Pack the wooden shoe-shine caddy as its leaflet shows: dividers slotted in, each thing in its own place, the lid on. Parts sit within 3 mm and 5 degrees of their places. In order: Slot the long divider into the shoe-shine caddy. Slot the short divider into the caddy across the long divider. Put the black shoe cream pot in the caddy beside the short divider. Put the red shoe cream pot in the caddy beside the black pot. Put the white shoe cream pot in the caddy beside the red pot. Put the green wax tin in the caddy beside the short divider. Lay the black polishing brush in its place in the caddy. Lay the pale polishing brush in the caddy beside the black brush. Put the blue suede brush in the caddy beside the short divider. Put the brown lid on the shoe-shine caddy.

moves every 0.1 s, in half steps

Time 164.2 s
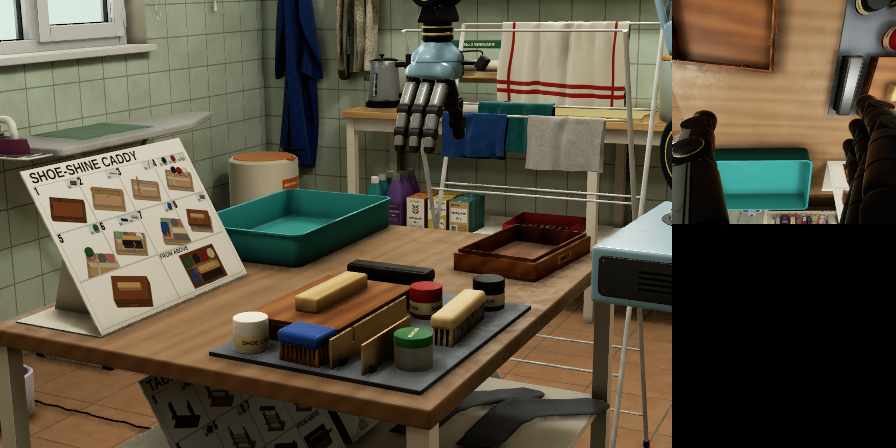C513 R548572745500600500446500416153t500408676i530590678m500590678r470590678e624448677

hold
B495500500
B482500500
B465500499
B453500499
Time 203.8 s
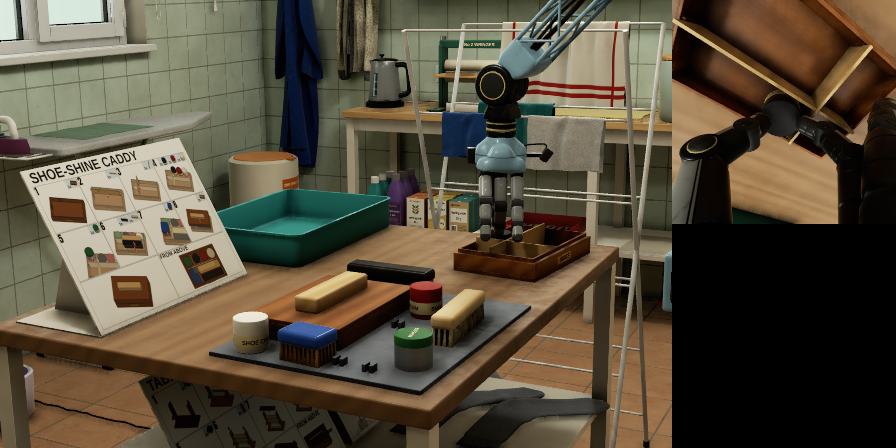C513 R580619764499600501490500401030t500472675i530609669m500525677r470613666e650475708

R499482496t500493500i500512491m500508500r500515488
R495466490500502500500m500506501r500508493
R479462457500508500500t500498500i500505496m500502500
R460472420500514500500i500506495
R444486389500524500500i500505496
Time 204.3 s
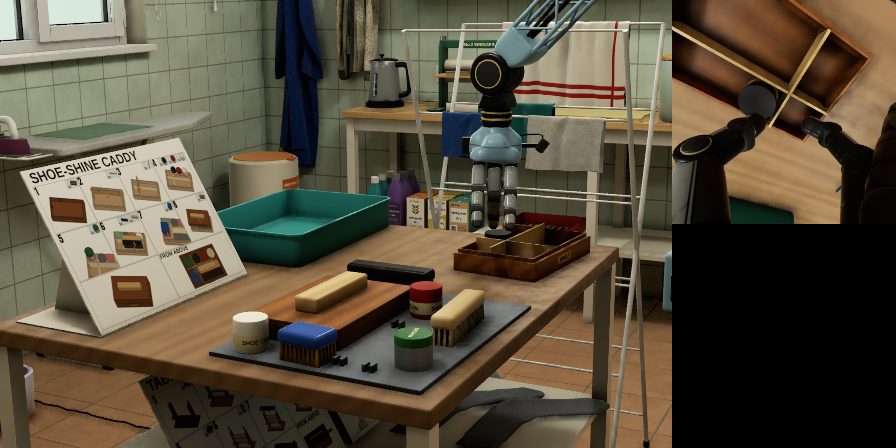C513 R575612753499600501483501401042t500466676i530619662m500531678r470624657e649470702

R440494377498534499500i500505496
R439500372498542499500i500505496
R439498374498546499500i500504496
R437498372498550499500i500503497
R437498372498552499500e447480441
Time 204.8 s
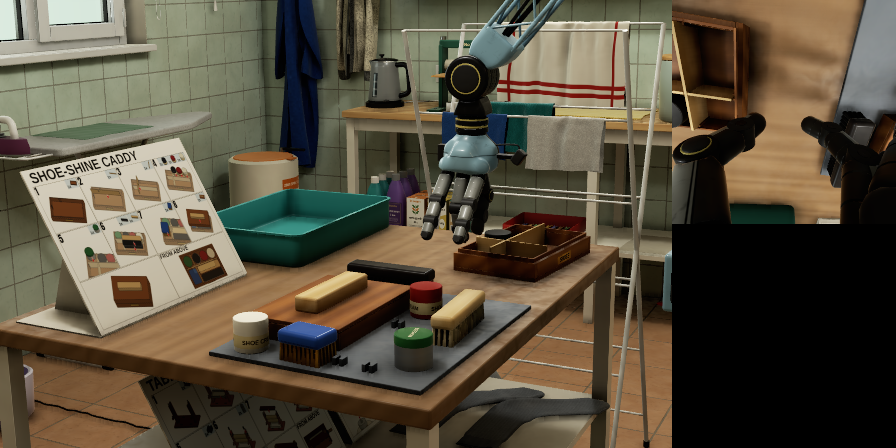C513 R560612721499600501446500416042t500466676i530624657m500531678r470624657e634461686

R439500372498552499500
R439500374498552499500
R439500374498550499500
R437500374498546499500
R440500375499540502500
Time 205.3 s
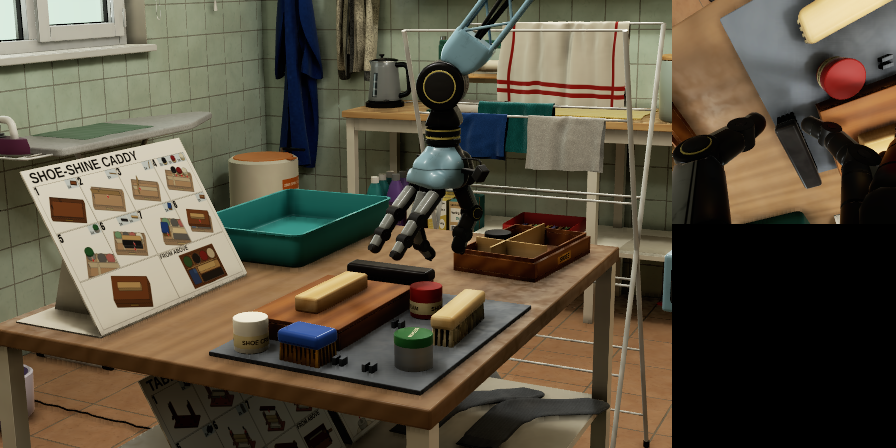C513 R544612689501600500415501447042t500466676i530624657m500531678r470624657e620458670

R444502383499532502500
R456506408497522501500
R467510437498512499500
R485506469
R495502490
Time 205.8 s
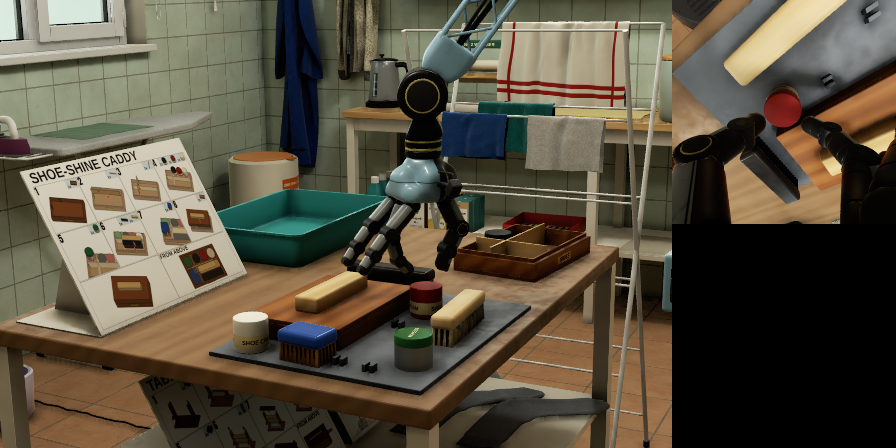C513 R536614671501600500409501460042t500466676i530624657m500531678r470624657e612458661

R500498500499500502500
hold
R500500500
R500508500
R498522499500498500500
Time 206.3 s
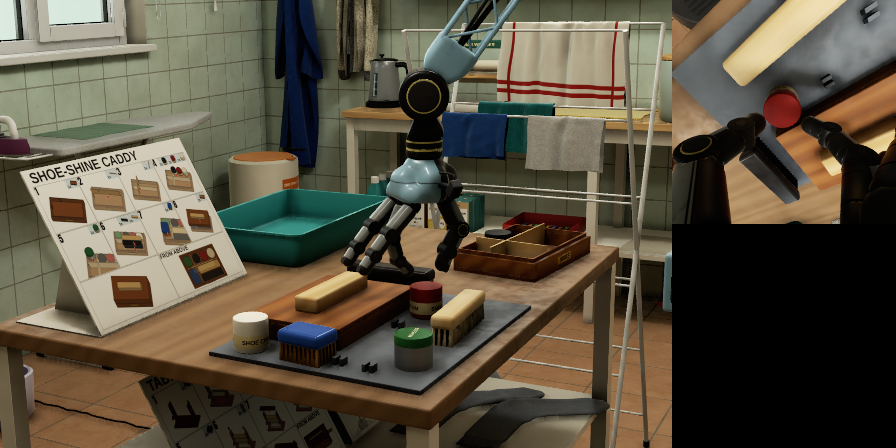C513 R536615672500600500409500460042t500466676i530624657m500531678r470624657e612458661

R498530499
R498528499
R500518500
hold
R502502501
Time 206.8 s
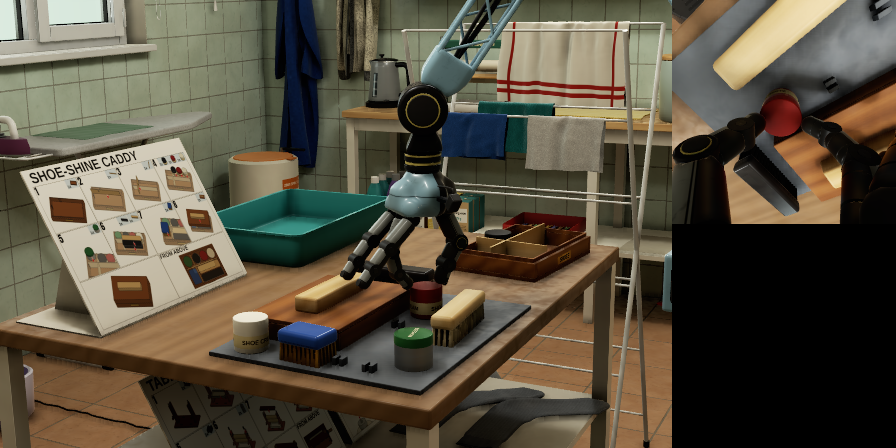C513 R535619671500600500409500459042t500466676i530624657m500531678r470624657e608461663

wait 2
R500500500t500501500m500499500
Rt500504500m500496500
Rt500508500m500492500
Rt500510500m500490500
Rt500503500i500499501m500495499r500499501
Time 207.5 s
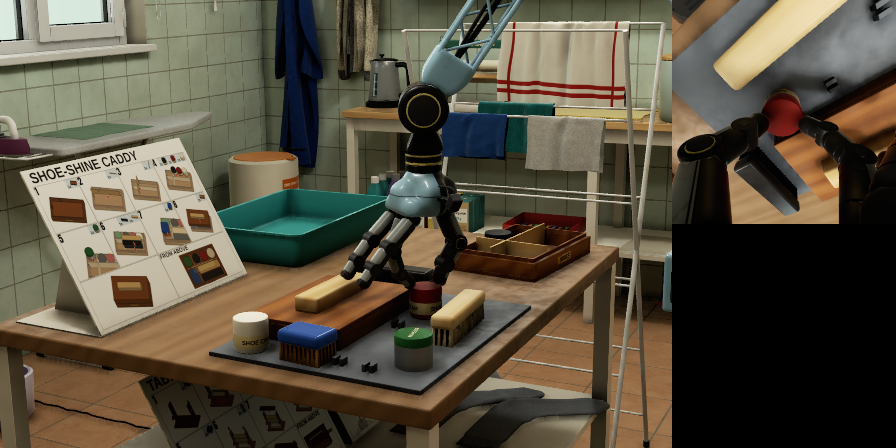C513 R535619672500600500409500459031t500472676i530624657m500526678r470624657e608460663

Rt500509498i500493506m500486496r500495505
Rt500512496m500479493r500493506
Ri500492506m500479493r500492506
Ri500492506r500492506
R500492500i500492506r500492506
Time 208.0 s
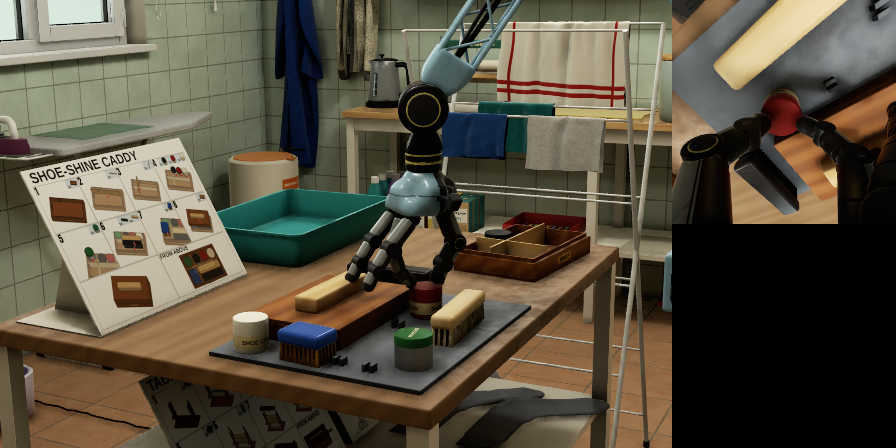C513 R535619671500600500409500459028t500473676i530615664m500525678r470615664e608460663

R500474500i500492505r500492505
R501444503i500492505m500480492r500492505
R502414505i500492505r500492505
R516412531i500492505r500492505
R538438573498502499500i500492504r500492504
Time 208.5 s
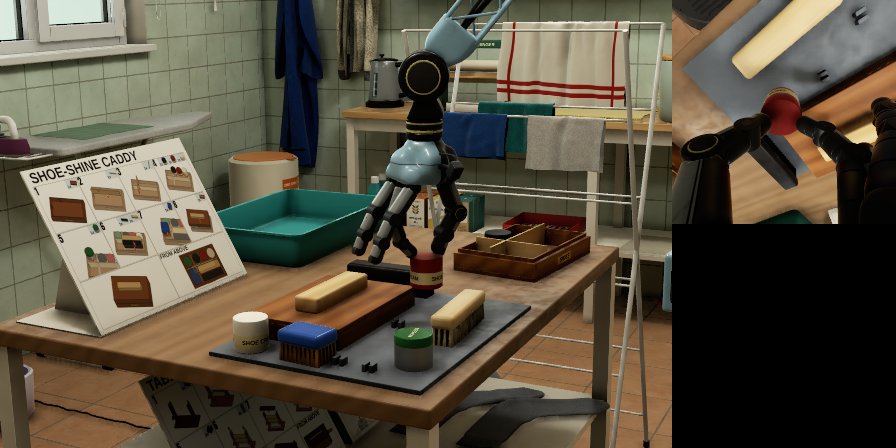C513 R536604674500600501409500459028t500473676i530603673m500524678r470603672e618454658

R556472611498504499500
R563492626498506499500i500496502r500496502
R564498625500506500500i500496501r500496502
R563500622500506500500
R564500625500508500500
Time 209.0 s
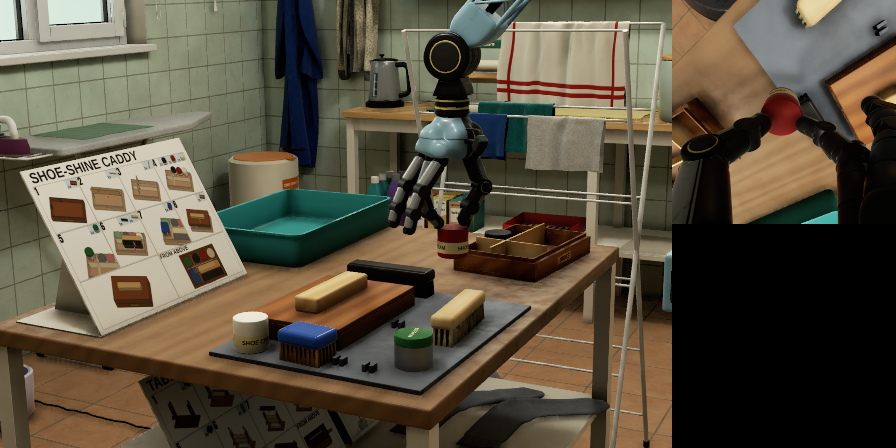C513 R550601700499600499407499462028t500473676i530595676m500524678r470596676e628453666

R563500626501508498500
R562500624503508499500e528514548
R562500624502508501500
R564500625502508501500
R564500625500508500500
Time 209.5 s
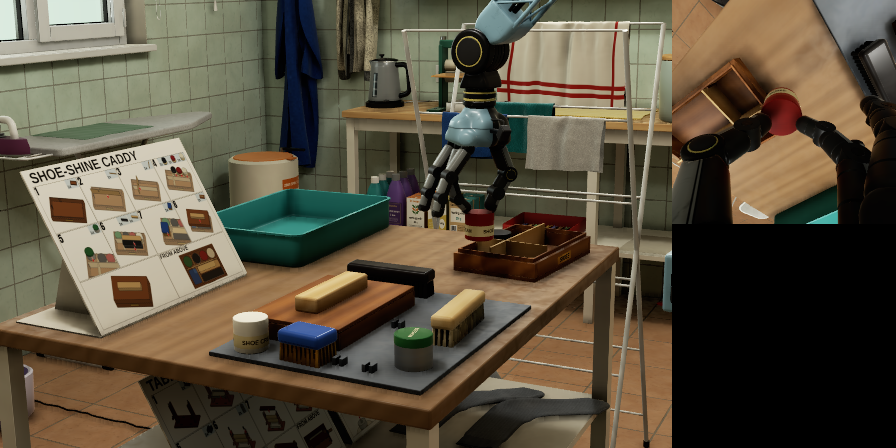C513 R565601732499600499405499469028t500473676i530594676m500524678r470595677e636457679

R562498624501508498500
R563500622501506498500
R561500621502506501500
R560502619502506501500
R553504602
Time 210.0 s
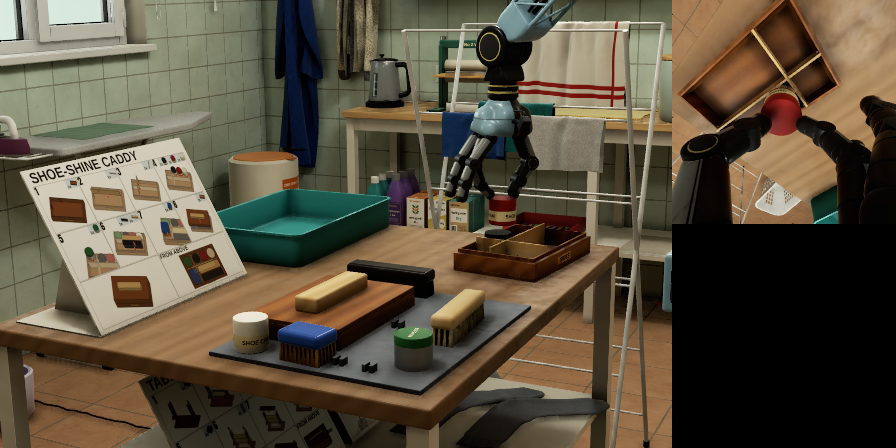C513 R583601766499600499403499475028t500473676i530594676m500524678r470595677e641464693

R539508575
R523508544
hold
R501500503
hold
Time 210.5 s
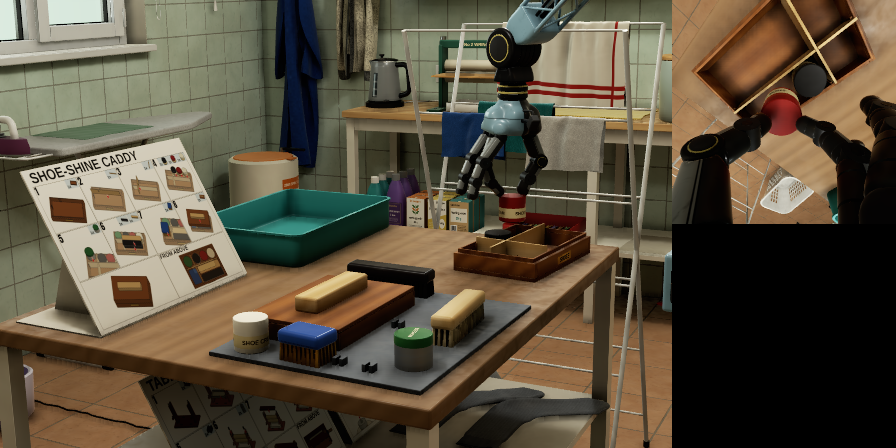C513 R588603777499600499403499475028t500473676i530594676m500524678r470595677e643468698

hold
R498516499
R496530499502502501500
R498544499
R500548500502500501500
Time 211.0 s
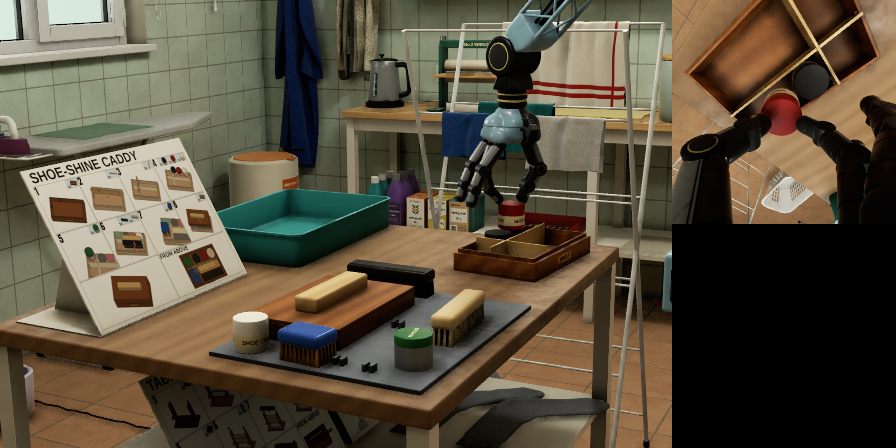C513 R588608777499600500403499476028t500473676i530594676m500524678r470595677e642470700

R500552500504500501500
R500548500
R501538498
R503526499
R500514500
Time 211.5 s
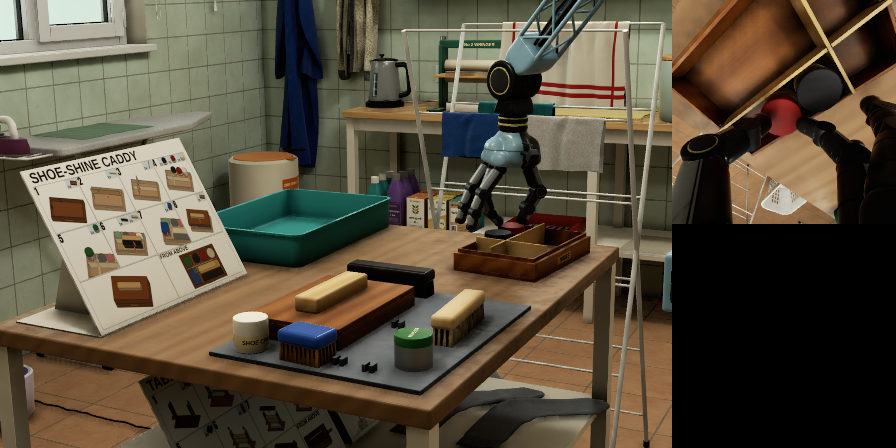C513 R588619777498600501403499476028t500473676i530594676m500524678r470595677e640474704

R500504500
hold
hold
R500502500t500511496i500504499m500482493r500503498
Rt500504498i500512494m500492496r500514492
Rt500496500i500522488m500503499r500524486
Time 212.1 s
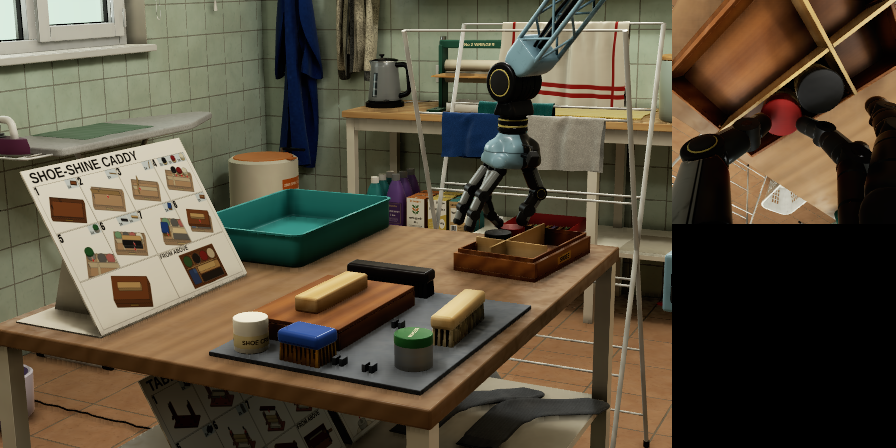C513 R588619777499600502403499476028t500473676i530599674m500524678r470599674e639474704

R500498500t500494500i500521487m500507500r500521487
R499482497t500493501i500516489m500508501r500515488
R493466491t500494501i500510491m500505501
R467462463t500497500r500508493
R439472432t500499500r500507494
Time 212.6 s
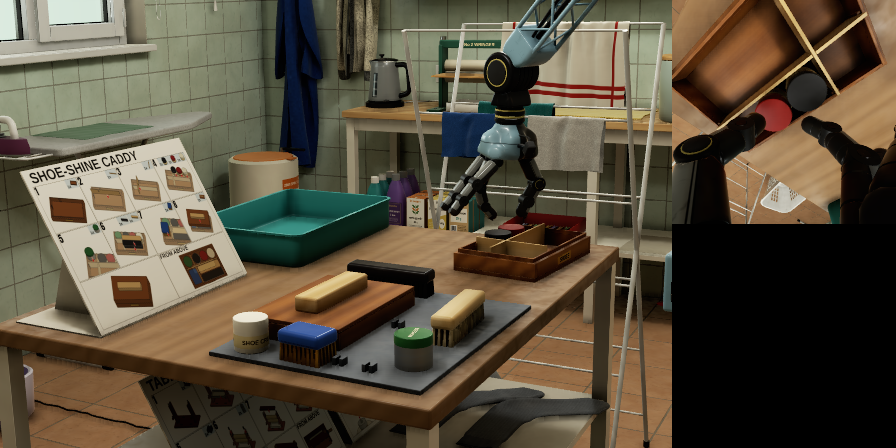C513 R584613772498600502403499476042t500466676i530623658m500531678r470621660e639471701

R418488407t500501500r500505496
R412496396t500501500r500502498
R408500393
R406498394
R408500393
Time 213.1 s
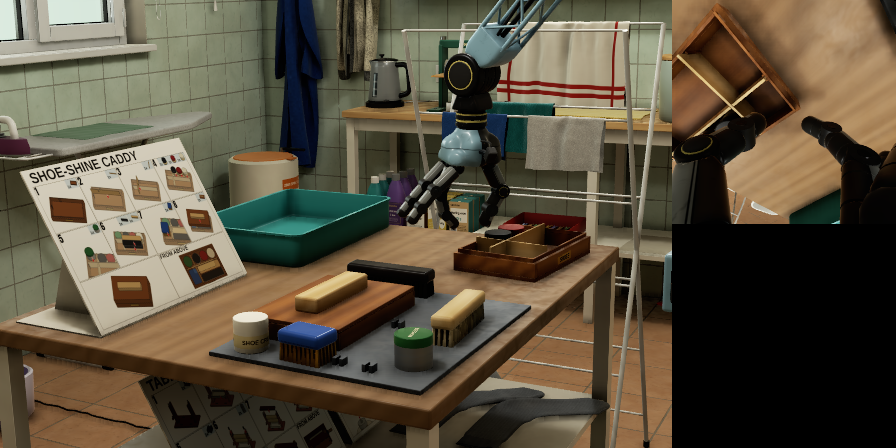C513 R561612746499600502403499476042t500467676i530624657m500531678r470625657e628466689

R408500393
R408500393
R406498394498500499500
R408500395
R408500395e452506468
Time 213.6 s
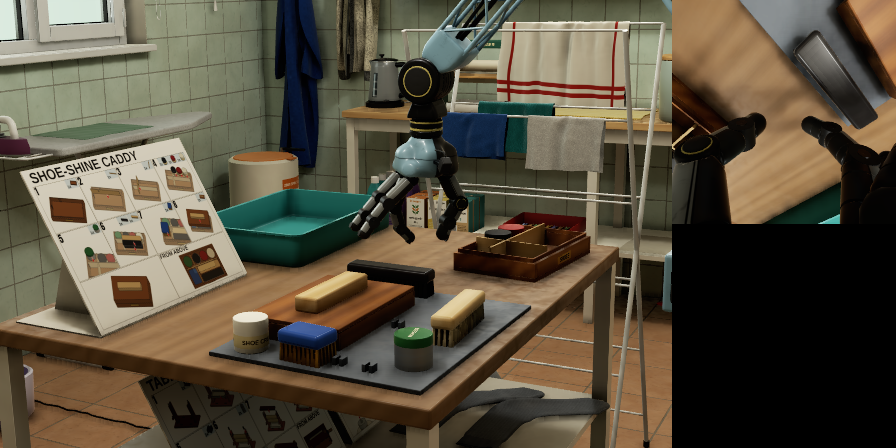C513 R538613719499600502403500477042t500467676i530624657m500531678r470625657e615465679

R408500393
R408500393
R407500393
R407500393498498499500
R408500395
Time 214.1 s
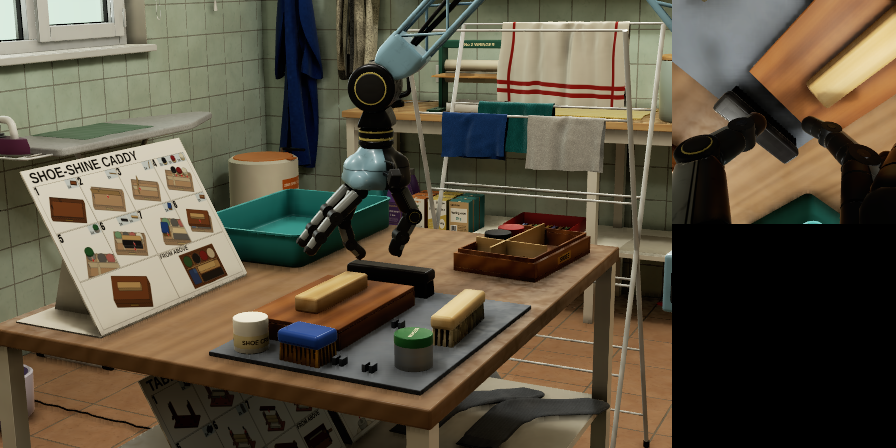C513 R515613692500600501403500476042t500467676i530624657m500531678r470625657e601467669

R408500393
R408500393
R408500393
R408500395
R408500395
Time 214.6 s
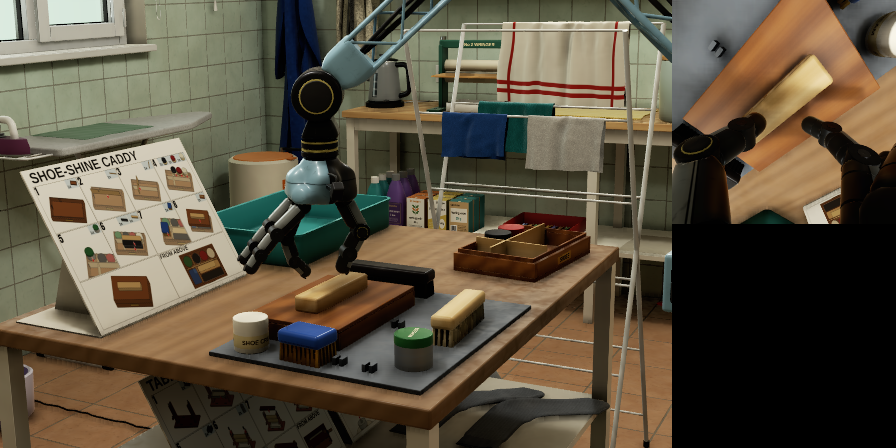C513 R491613665500600501403501476042t500467676i530624657m500531678r470625657e586474658

R408498393
R408500393
R410502396
R416504402
R434506423
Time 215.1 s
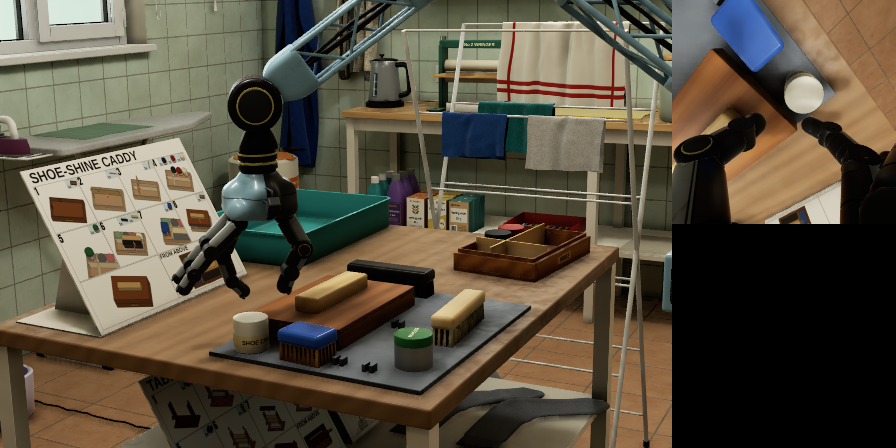C513 R469613639501600501403501476042t500467676i530624657m500531678r470625657e570485646

R455508448
R479506476
R492502493
hold
hold
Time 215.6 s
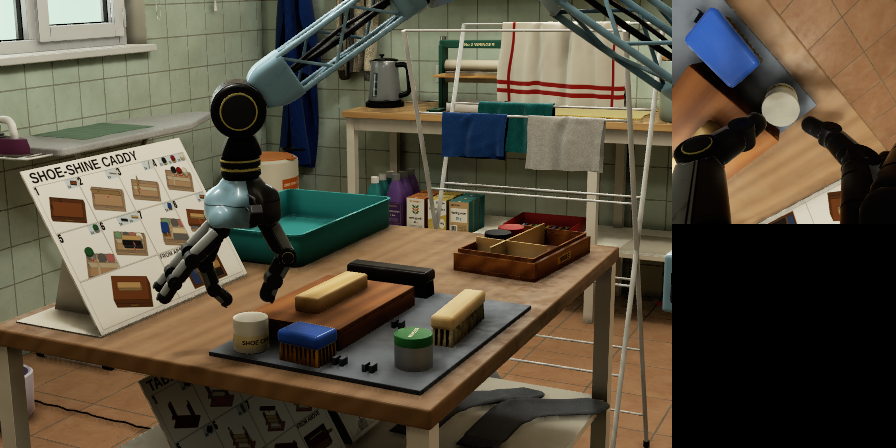C513 R465614634500600501403500476042t500467676i530624657m500531678r470625657e566489642

hold
R503514499498500499500
R503526497
R503530497497500501500
R503520499
